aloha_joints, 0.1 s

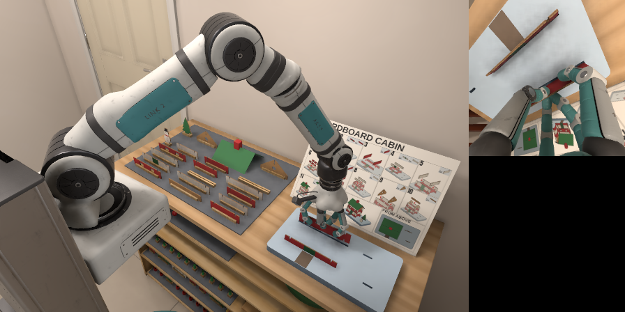R joints 38 52 91 -6 36 -28, 508 -377 866, -2 -7 -100, 100 -9 -1, 2, tips 0 -5 146, 41 -13 147, 6 9 146, -6 9 146, -41 -13 147. Torso joints 760. Base. Camera -161 -499 1577, 67 45 -59, 55 -84 -1
[0.672, 0.901, 1.588, -0.113, 0.627, -0.488, 0.01, 0.000, -0.005, 0.146, 0.041, -0.013, 0.147, 0.006, 0.009, 0.146, -0.006, 0.009, 0.146, -0.041, -0.013, 0.147, 0.760, 0.000, 0.000, 0.000]

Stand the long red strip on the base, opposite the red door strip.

[0.671, 0.913, 1.585, -0.115, 0.619, -0.486, 0.00, 0.000, 0.007, 0.138, 0.040, -0.013, 0.147, 0.000, 0.000, 0.139, 0.001, 0.001, 0.140, -0.040, -0.013, 0.147, 0.760, 0.000, 0.000, 0.000]
